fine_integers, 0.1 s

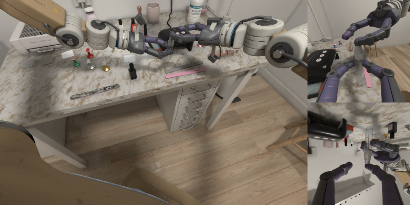R 562 184 161, 20 94 -26, -98 21 2, 30, tips 0 -24 146, 0 23 146. L 538 202 104, 57 -76 -32, -80 -61 0, 12, tips 0 15 145, 0 -14 146. Camera 113 36 409, 52 27 -81, 47 -88 0
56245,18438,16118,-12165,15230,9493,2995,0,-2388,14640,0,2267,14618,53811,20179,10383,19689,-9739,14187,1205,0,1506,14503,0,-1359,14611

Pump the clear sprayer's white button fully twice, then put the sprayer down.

56172,18206,16529,-12280,15325,9370,3039,0,-2397,14638,0,2309,14630,53797,20233,10727,19651,-9732,14237,26,0,-981,13170,0,2168,12371
